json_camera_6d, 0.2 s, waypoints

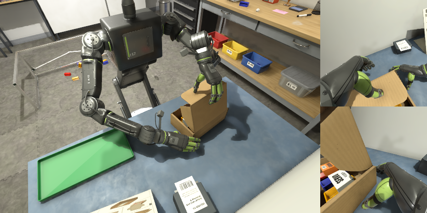R 137 153 830, 53 10 84, 81 25 -54, 96, tips 15 -13 123, 21 106 124, 4 106 125, -13 107 122, -28 103 103. L 185 -46 715, -13 78 61, -61 -55 57, 75, tips 15 -1 124, 21 -91 125, 4 -91 125, -13 -92 121, -28 -93 108. Base. Camera 760, -4 -67 -74
{"right": {"position": [0.137, 0.153, 0.830], "rotation": [0.267, -0.963, -0.047, 0.806, 0.250, -0.536], "gripper": 0.096, "thumb": [0.015, -0.013, 0.123], "index": [0.021, 0.106, 0.124], "middle": [0.004, 0.106, 0.125], "ring": [-0.013, 0.107, 0.122], "little": [-0.028, 0.103, 0.103]}, "left": {"position": [0.185, -0.046, 0.715], "rotation": [-0.782, 0.299, -0.547, -0.610, -0.548, 0.572], "gripper": 0.075, "thumb": [0.015, -0.001, 0.124], "index": [0.021, -0.091, 0.125], "middle": [0.004, -0.091, 0.125], "ring": [-0.013, -0.092, 0.121], "little": [-0.028, -0.093, 0.108]}, "base": [0.000, 0.000, 0.000]}

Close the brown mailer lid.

{"right": {"position": [0.141, 0.149, 0.837], "rotation": [0.267, -0.963, -0.047, 0.805, 0.250, -0.538], "gripper": 0.096, "thumb": [0.015, -0.013, 0.123], "index": [0.021, 0.106, 0.124], "middle": [0.004, 0.107, 0.125], "ring": [-0.013, 0.107, 0.122], "little": [-0.028, 0.104, 0.102]}, "left": {"position": [0.172, -0.044, 0.747], "rotation": [-0.761, 0.320, -0.565, -0.613, -0.638, 0.466], "gripper": 0.074, "thumb": [0.016, -0.002, 0.124], "index": [0.021, -0.091, 0.125], "middle": [0.004, -0.092, 0.125], "ring": [-0.013, -0.092, 0.121], "little": [-0.028, -0.093, 0.107]}, "base": [0.000, 0.000, 0.000]}
